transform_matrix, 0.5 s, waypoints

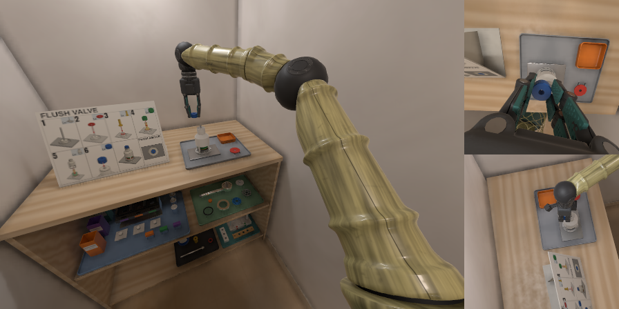R 881 116 218, 0 1 -100, 7 -100 -1, 31. Base. Camera 138 -8 451, 84 -7 -54, -8 -100 0
matrix: 0.998 0.068 -0.003 0.881 0.068 -0.998 0.006 0.116 -0.003 -0.006 -1.000 0.218; gripper: 0.031
base: 0.000 0.000 0.000

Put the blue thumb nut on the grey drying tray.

matrix: 1.000 -0.023 0.006 0.938 -0.023 -1.000 0.002 0.176 0.006 -0.002 -1.000 0.148; gripper: 0.025
